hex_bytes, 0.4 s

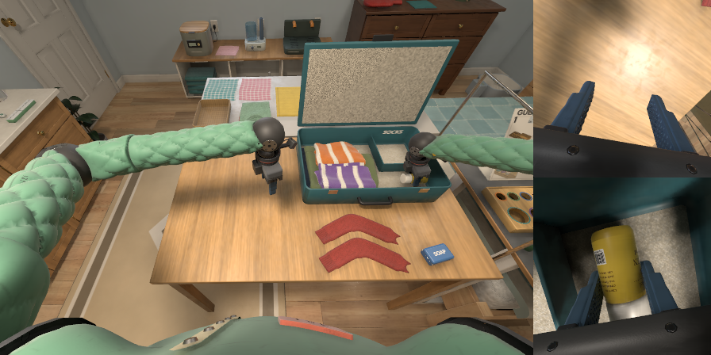R 605 785 594, 30 96 0, 1 -1 -100, 41. L -4 609 450, 0 100 0, 35 0 -94, 60. Base. Head 0 52. Camera 1621, -1 79 61, 100 2 0

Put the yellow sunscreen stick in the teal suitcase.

7FA805810800800800AAA800800800800800800747800800800800800
